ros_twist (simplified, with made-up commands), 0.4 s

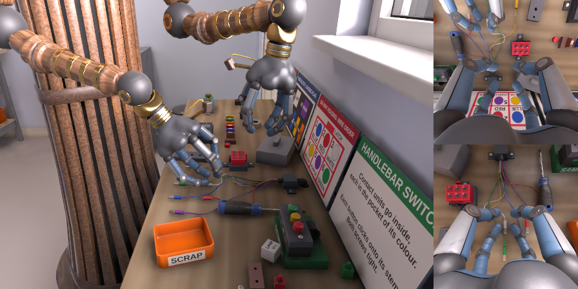R 482 122 866, 38 48 -79, 22 -88 -43, 35, tips 0 -28 179, 27 0 179, 0 27 179, -27 0 179. L 509 268 973, -10 -14 -99, -98 -15 12, 52, tips 0 36 179, 36 0 178, 0 -36 179, -36 0 179. Base. Camera 1070 -254 1275, -75 51 -43, 57 82 -1

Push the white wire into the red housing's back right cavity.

right_twist: {linear: {x: -0.004, y: -0.003, z: -0.012}, angular: {x: 0.00, y: 0.00, z: 0.04}}
right_gripper: {position: 0.030}
right_thumb: {thumb_x: 0.000, thumb_y: 0.012, thumb_z: 0.001}
right_index: {index_x: -0.011, index_y: 0.000, index_z: 0.000}
right_middle: {middle_x: 0.000, middle_y: -0.011, middle_z: 0.000}
right_ring: {ring_x: 0.011, ring_y: 0.000, ring_z: 0.000}
left_twist: {linear: {x: 0.000, y: 0.000, z: 0.000}, angular: {x: 0.00, y: 0.00, z: 0.00}}
left_gripper: {position: 0.052}
left_thumb: {thumb_x: 0.000, thumb_y: 0.000, thumb_z: 0.000}
left_index: {index_x: 0.000, index_y: 0.000, index_z: 0.000}
left_middle: {middle_x: 0.000, middle_y: 0.000, middle_z: 0.000}
left_ring: {ring_x: 0.000, ring_y: 0.000, ring_z: 0.000}
cmd_vel: {linear: {x: 0.000, y: 0.000}, angular: {z: 0.000}}
